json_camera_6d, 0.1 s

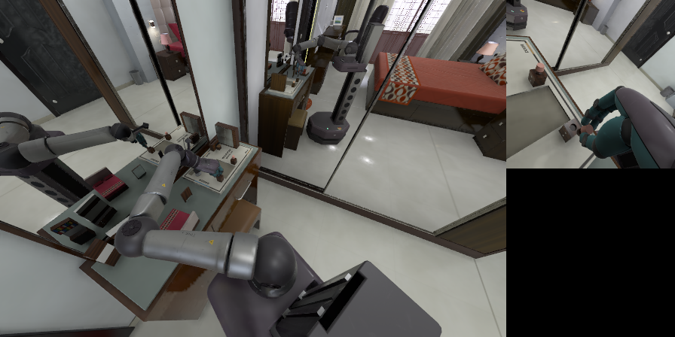R -193 24 871, 9 56 83, 99 -13 -2, 9, tips 15 33 124, 23 56 125, 6 58 125, -10 42 56, -22 41 52. Base. Head -38 48. Camera 775, 0 -66 -75
{"arm": {"position": [-0.193, 0.024, 0.871], "rotation": [-0.098, -0.821, 0.562, 0.991, -0.131, -0.017], "gripper": 0.009, "thumb": [0.015, 0.033, 0.124], "index": [0.023, 0.056, 0.125], "middle": [0.006, 0.058, 0.125], "ring": [-0.010, 0.042, 0.056], "little": [-0.022, 0.041, 0.052]}, "base": [0.000, 0.000, 0.000], "head": [-0.657, 0.843]}

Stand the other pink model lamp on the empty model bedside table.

{"arm": {"position": [-0.184, 0.021, 0.885], "rotation": [-0.073, -0.828, 0.557, 0.993, -0.112, -0.037], "gripper": 0.000, "thumb": [0.015, 0.040, 0.122], "index": [0.023, 0.052, 0.124], "middle": [0.006, 0.054, 0.124], "ring": [-0.010, 0.042, 0.057], "little": [-0.021, 0.040, 0.053]}, "base": [0.000, 0.000, 0.000], "head": [-0.655, 0.843]}
